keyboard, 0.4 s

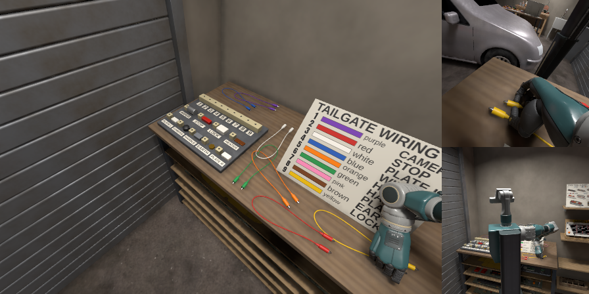R 487 634 107, 31 92 -24, -62 1 -78, 0, tips 18 34 106, 20 56 107, 6 44 70, -10 40 62, -21 39 57. Base. Head 13 47. Camera 1480, 0 74 68, 100 0 0

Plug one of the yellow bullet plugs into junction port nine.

> x1 thumb 0 4 -3 index 0 -4 -3 middle 0 0 -3 ring 0 1 -3 little -1 1 -3
